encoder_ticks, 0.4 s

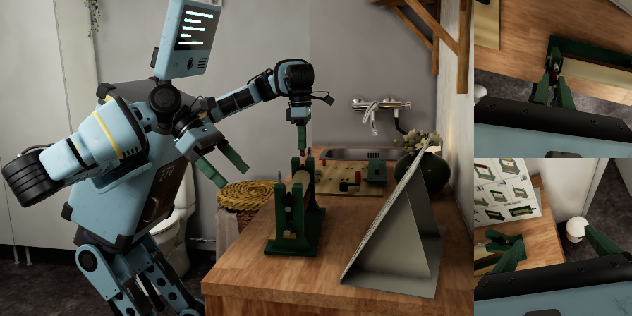R joints 143 91 -89 126 -102 79 41, 464 -442 1140, 70 -6 -71, -8 -100 0, 110. L joints 138 16 -93 81 -70 96 68, 522 53 1104, 0 0 -100, 6 -100 0, 15. Torso joints 415. Base. Camera 779 -1350 1381, -31 93 -21, 95 30 -6
3680,3080,1036,3486,888,2948,2510,110,3616,2233,984,2964,1254,3141,2820,15,415,0,0,2048

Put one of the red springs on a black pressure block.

3680,3081,1036,3486,888,2948,2510,110,3593,2241,973,2991,1235,3114,2833,13,415,0,0,2048
